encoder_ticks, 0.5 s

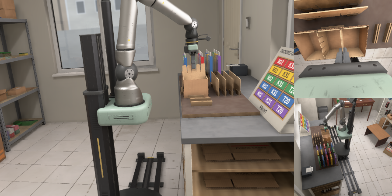R joints -26 3 0 121 -1 55 26, 387 166 1033, 3 0 -100, 0 -100 0, 2. Torso joints 496. Base. Camera 298 -1296 1251, -12 96 -25, 99 11 -7
1756,2082,2052,3420,2037,2671,2349,2,496,0,0,2048

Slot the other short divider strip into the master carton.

1763,2145,2051,3449,2049,2600,2338,0,496,0,0,2048
